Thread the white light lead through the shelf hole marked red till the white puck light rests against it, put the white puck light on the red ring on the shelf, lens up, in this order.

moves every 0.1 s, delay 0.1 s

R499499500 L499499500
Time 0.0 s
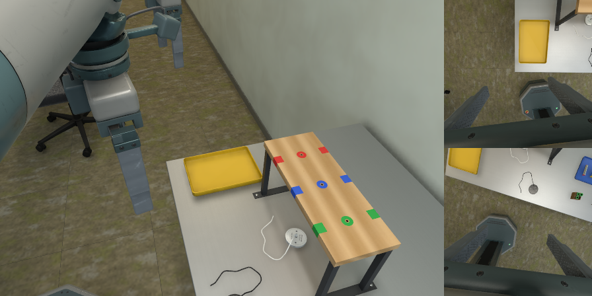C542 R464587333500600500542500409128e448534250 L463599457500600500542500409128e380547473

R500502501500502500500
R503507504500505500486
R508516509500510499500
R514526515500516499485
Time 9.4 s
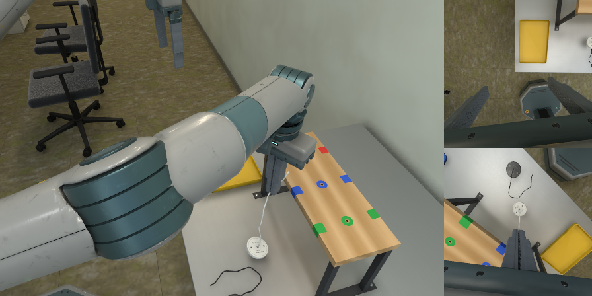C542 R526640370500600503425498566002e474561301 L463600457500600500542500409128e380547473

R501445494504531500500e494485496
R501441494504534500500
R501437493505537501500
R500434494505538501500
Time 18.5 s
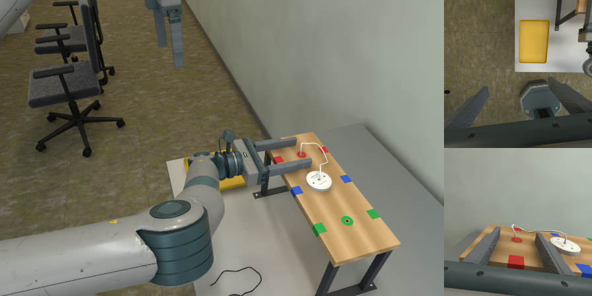C542 R551643407596504527527500404076e480600313 L463599457500600500542500409128e380547473

R490497497
R481495494
R472493492e501496494
R462492488501500499500e501494494
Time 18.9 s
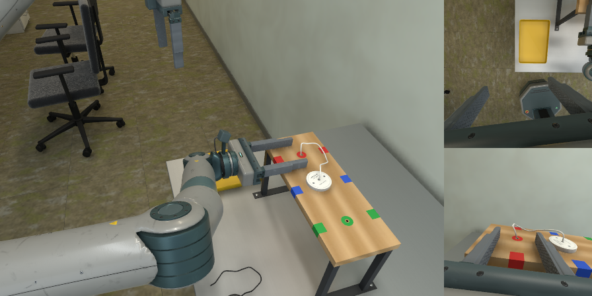C542 R547642406596504527527500404076e480600312 L463600457500600500542500409128e380547473

R454494486501500498500e501497494
R451499486501500497500e500502499
R453507487501500497485e500510502 Le504503499
R464520490501500497500e499519506
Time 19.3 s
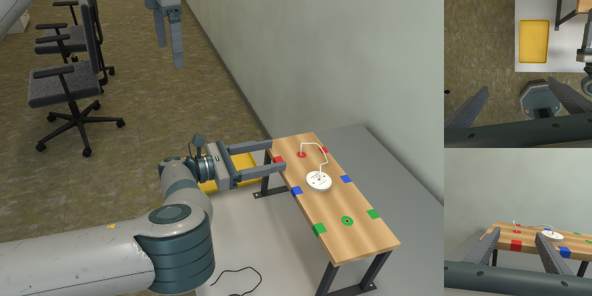C542 R532641401596502528528500404076e480598310 L463600457500600500542500409128e380547473

R478532493501500497478e498528510
R492542497e497534511
R503541500e496533512
R518529504500501499500e497523508
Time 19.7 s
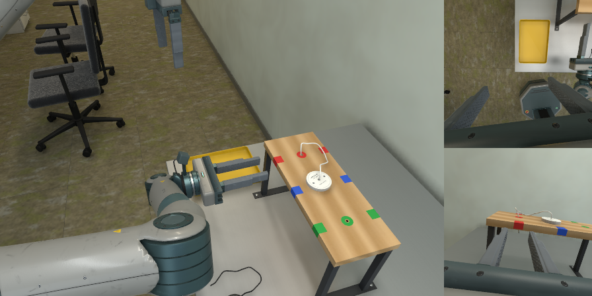C542 R525651399596499528528500404045e480606312 L463599457500600500542500409128e380547473

R531516507500500499500e497515508
R542503511e498506508
R547496513e498500509
R545493512e499499507
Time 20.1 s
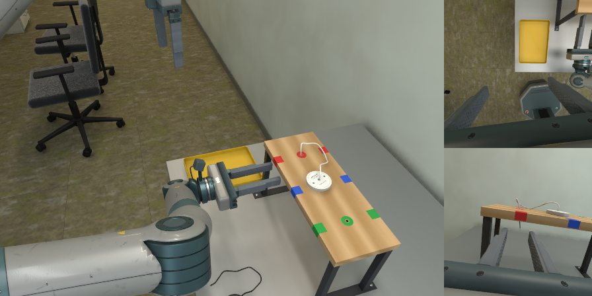C542 R536658403596498527527500404045e479611314 L463599457500600500542500409128e380547474

R541491510e499499508
R532491507e499500506
R523490506e498498506
R514492503e499500505
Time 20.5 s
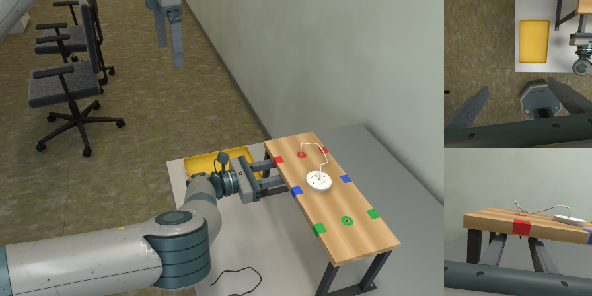C542 R549657406596498527527500404045e479611317 L463600457500600500542500409128e380547473

R508495502e499500505
hold
R502497500
hold
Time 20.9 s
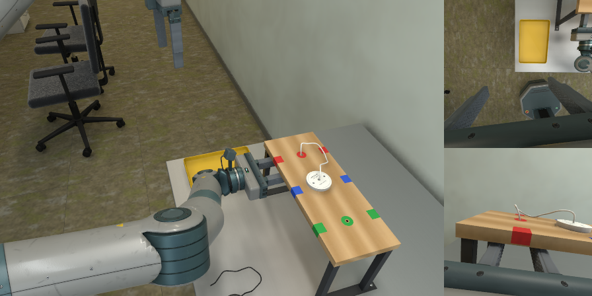C542 R553655408596498528528500404045e478610317 L463600457500600500542500409128e380547473

hold
hold
hold
R499499499500500500460
R499499499500500500460
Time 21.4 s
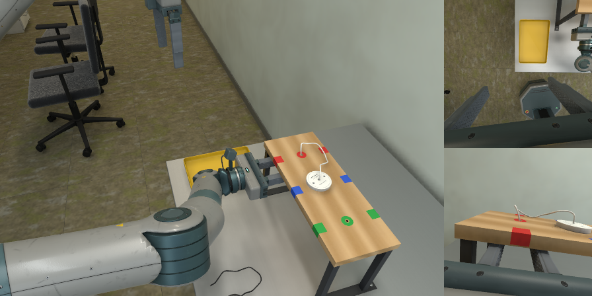C542 R553655408596498528528500404045e479610317 L463599457500600500542500409128e380547473

R499499499500500500475
hold
hold
hold
